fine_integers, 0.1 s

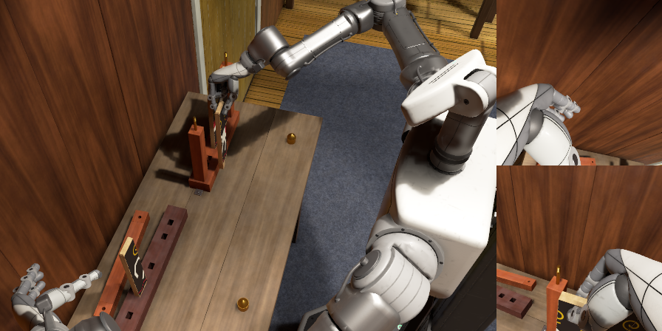R 630 -217 297, -3 43 -90, 99 14 3, 1, tips 16 38 134, 17 61 136, 7 48 68, -11 47 60. L 619 435 488, 12 -91 -40, -92 -25 29, 104, tips 9 10 133, 25 -112 135, 7 -113 135, -11 -113 131. Base. Camera 155 691 1305, 25 -58 -78, -92 -39 0
62995,-21683,29697,-18291,-21121,-4494,50,1648,3786,13394,1740,6078,13560,702,4834,6777,-1069,4679,6031,61855,43510,48793,17761,-11122,8763,10370,876,994,13308,2490,-11243,13486,652,-11258,13531,-1134,-11317,13131,0,0,0

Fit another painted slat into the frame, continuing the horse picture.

65521,-23716,29343,-18536,-21042,-4481,0,2149,7794,11290,2666,2037,11047,699,4829,6757,-1068,4687,6033,61884,43548,48754,17763,-11119,8760,10370,877,986,13311,2493,-11248,13484,653,-11251,13532,-1134,-11316,13131,-1,2,3
